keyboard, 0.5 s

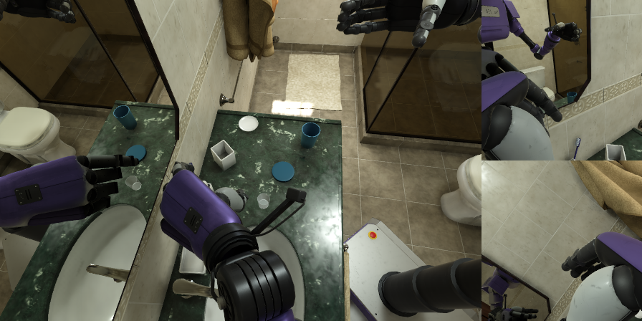R 320 412 616, -75 1 -67, -67 3 75, 168, tips 26 -18 216, 37 182 218, 7 183 219, -22 184 213, -49 181 180. L -113 589 278, 6 81 58, 88 23 -41, 80, tips 27 -9 218, 26 -154 220, 11 -76 130, -17 -71 115, -37 -68 104. Camera 950, -6 87 50, 100 7 0

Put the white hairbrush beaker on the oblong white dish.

L> d8 f51 w54 k14 e1 j8
